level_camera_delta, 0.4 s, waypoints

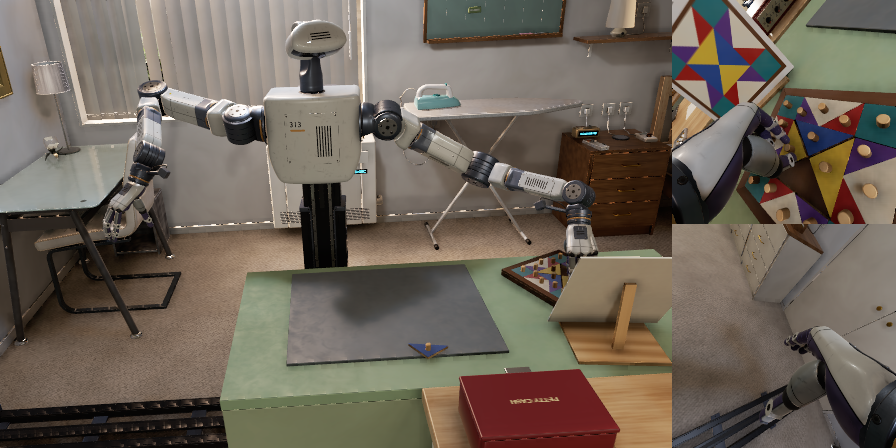R -619 663 1454, 0 100 0, -67 0 -74, 96, tips 15 -12 123, 21 106 124, 4 106 125, -13 107 122, -28 104 102. L 612 793 1332, 2 100 -2, 22 2 98, 6, tips 15 -32 125, 16 -62 126, 7 -44 71, -10 -40 63, -21 -39 57. Base. Camera 1684, -2 42 91, 100 4 0

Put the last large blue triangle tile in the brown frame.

R500500500 L500485500500499500501t500501500i500499500m500500503r500500503l500500502 B500500500
